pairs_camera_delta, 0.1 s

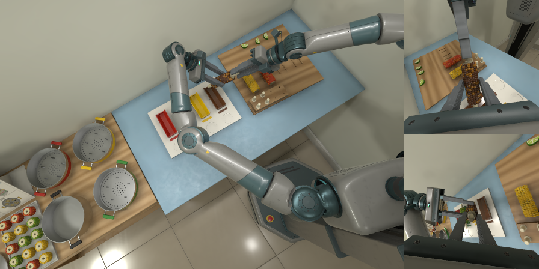R 148 -263 940, -66 15 74, 75 20 63, 30. L 88 -253 997, 75 22 62, -7 96 -25, 45. Base. Camera 1086, -7 -25 -96

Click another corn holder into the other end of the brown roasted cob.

R: position x=+22 y=-4 z=-23 | L: position x=+0 y=+0 z=-1 grip=-12 | base forward=+0 left=+0 turn_left=+0.0
